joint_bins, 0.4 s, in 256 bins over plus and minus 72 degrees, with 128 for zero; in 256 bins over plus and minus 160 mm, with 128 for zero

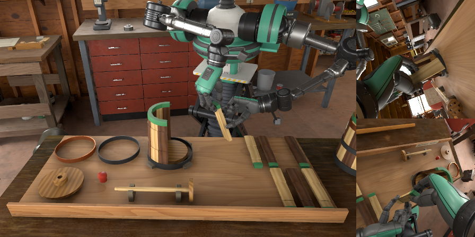R joints 111 -1 -99 72 94 -88 104, 476 124 1009, -34 21 -92, 79 -47 -40, 10, tips 15 38 125, 21 62 128, 3 62 128, -10 40 66, -22 39 60. L joints 40 81 -62 121 157 -27 -173, 438 146 921, 79 -47 -38, 51 86 -1, 31, tips 15 -23 124, 24 -69 125, 6 -69 125, -10 -43 56, -22 -42 51. Torso joints 258. Base. Camera 1251 368 1440, -76 -39 -52, -45 90 -1

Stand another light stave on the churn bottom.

128 128 128 128 128 128 128 0 128 128 128 128 128 128 128 128 128 128 128 128 128 128 128 128 128 128 128 128 128 128 102 128 131 128 128 124 128 128 124 128 128 128 128 128 128 128 128 128 128 128
